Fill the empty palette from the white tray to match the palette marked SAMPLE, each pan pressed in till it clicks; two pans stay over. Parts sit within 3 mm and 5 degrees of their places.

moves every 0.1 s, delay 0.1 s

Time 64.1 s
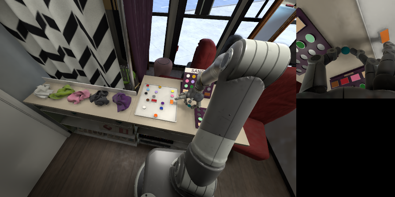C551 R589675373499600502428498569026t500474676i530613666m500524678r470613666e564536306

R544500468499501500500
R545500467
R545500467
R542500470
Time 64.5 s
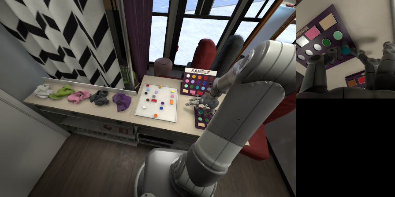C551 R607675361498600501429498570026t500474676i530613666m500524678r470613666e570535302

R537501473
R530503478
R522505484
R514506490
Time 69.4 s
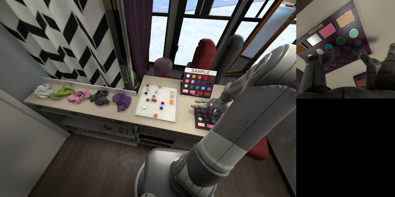C551 R613675356496600504428494569040t500467677i530625657m500530678r470625657e575535299

R452499526500498499500
R451500526500498499500e477500512
R450500526e478501513
R451500527500499500500e481503513
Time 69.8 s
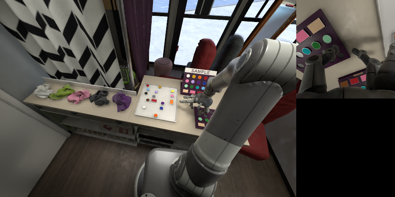C551 R592675368497600503427496568039t500467676i530625657m500530678r470625657e565534303

R452500527500498500500e482504513
R451500526500498500500e482505514
R451500526500498500500e481505515
R451500527
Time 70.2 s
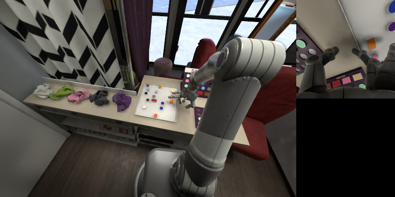C551 R570675379498600503425496566039t500467676i530625657m500530678r470625657e556536309

R451500526500499500500
R451500526500498500500
R451500526500498500500
R451500526
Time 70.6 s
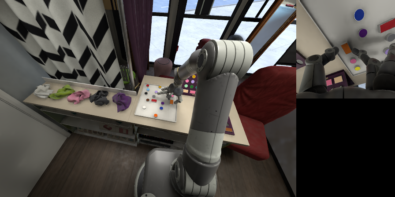C551 R546675392498600502424497564039t500467676i530625657m500530678r470625657e545541318

R451500526500498500500
R452500526
R456501524500499500500
R463502520500499500500
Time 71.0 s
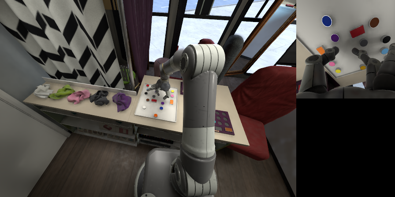C551 R527675403498600501422498563039t500467676i530625657m500530678r470625657e538546324

R474506514500498500500
R484509509
R493508504
R498504501
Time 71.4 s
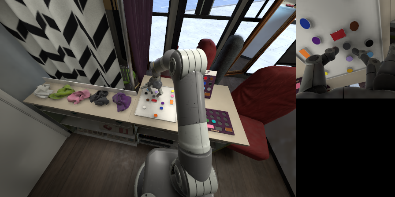C551 R514678409499600500421499562039t500467676i530625657m500530678r470625657e532552330

R500501500
hold
hold
R500507500
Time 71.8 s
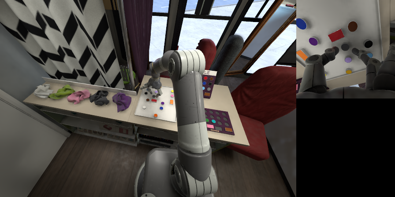C551 R514679410499600501421499562039t500467676i530625657m500530678r470625657e532552330

R500513499
R500513500
R500509500
R501504500
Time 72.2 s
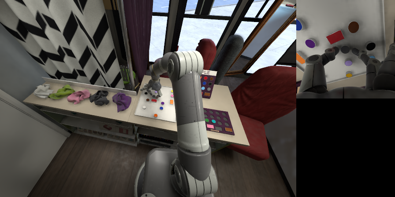C551 R514684410499600501421499562039t500467676i530625657m500530678r470625657e532555332

hold
R500500500
hold
Rt500505500m500495500
Rt500508500m500493500
Rt500503499i500497503m500495499r500497503
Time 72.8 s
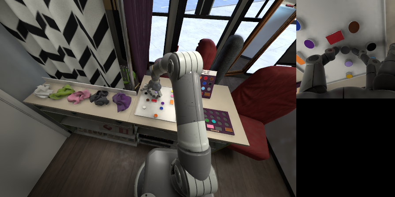C551 R514684410499600501421498562035t500469676i530625657m500528678r470625657e532555332

Rt500503500i500500501m500497500r500499500
Rt500506500m500494500
Rt500505500i500501499m500495500
Rt500501499m500497499
